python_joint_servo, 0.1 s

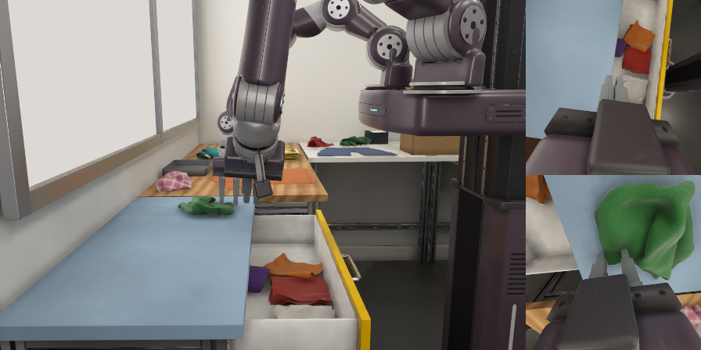R joints 9 52 44 62 9 20 -113, 485 -240 822, 5 4 -100, 99 11 6, 28. L joints 28 58 -2 114 -122 -45 6, 402 218 950, 7 -65 -76, -100 -1 -8, 6. Torso joints 812. Base. Camera 376 994 1136, 1 -98 -19, -100 -1 -1
right.servo_j([0.149, 0.911, 0.761, 1.073, 0.149, 0.355, -1.967])
right.gripper.move(0.028)
left.servo_j([0.490, 1.008, -0.035, 1.987, -2.126, -0.793, 0.104])
left.gripper.move(0.006)
torso.move(0.812)
base.move(0.000, 0.000, 0.000)

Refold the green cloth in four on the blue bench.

right.servo_j([0.147, 0.938, 0.749, 1.057, 0.139, 0.364, -1.947])
left.gripper.move(0.008)
